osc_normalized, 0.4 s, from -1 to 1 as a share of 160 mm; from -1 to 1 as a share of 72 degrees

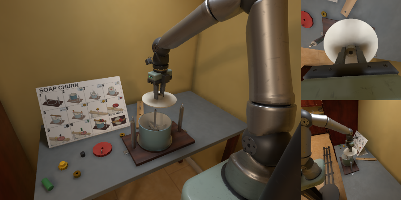R 486 74 1050, 0 0 -100, 26 -97 0, 29. Camera -114 441 1401, 78 -41 -47, -46 -89 1

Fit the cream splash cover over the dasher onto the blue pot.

[-0.197, 0.199, -0.051, 0.000, 0.000, 0.000, 1.00]
